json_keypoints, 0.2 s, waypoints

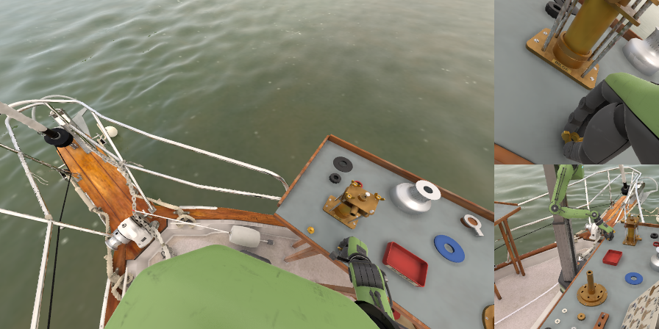R 324 -314 21, 0 0 -100, 93 -36 0, 8, tips 15 34 124, 24 56 126, 6 58 125, -10 43 56. Base. Camera 116 24 772, 52 19 -83, 34 -94 0
{"arm": {"points": [324.5, -313.9, 140.6, 311.2, -308.8, 20.6, 337.6, -319.0, 20.5], "thumb": [15.1, 33.7, 124.0], "index": [24.1, 56.2, 125.9], "middle": [5.6, 57.7, 125.1], "ring": [-9.8, 43.2, 56.3]}, "base": [0.0, 0.0, 0.000]}

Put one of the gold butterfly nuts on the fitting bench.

{"arm": {"points": [325.1, -312.9, 134.4, 315.6, -309.3, 14.5, 334.3, -316.3, 14.4], "thumb": [16.1, 39.5, 122.2], "index": [23.0, 51.4, 124.3], "middle": [5.6, 54.6, 123.1], "ring": [-9.8, 43.3, 56.1]}, "base": [0.1, 0.0, 0.000]}
